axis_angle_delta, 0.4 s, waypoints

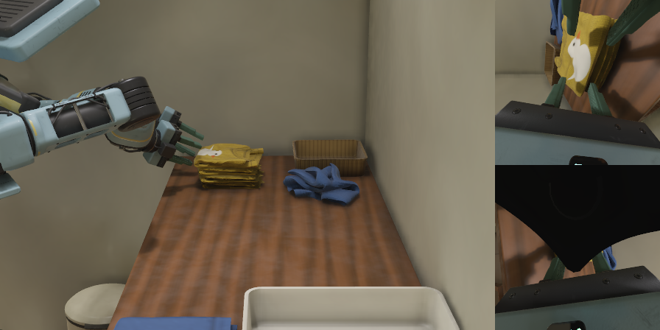R 666 92 97, 90 7 -43, 43 -25 87, 43. L 713 169 96, 75 -43 -49, -43 25 -87, 43. Base. Camera -116 -1616 649, 46 83 -30, 87 -49 -2

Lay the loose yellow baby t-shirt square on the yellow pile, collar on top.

right position: -4.6 -0.4 0.9
left position: -3.6 1.5 0.9; rotation: -0.90 0.43 0.01 0.1
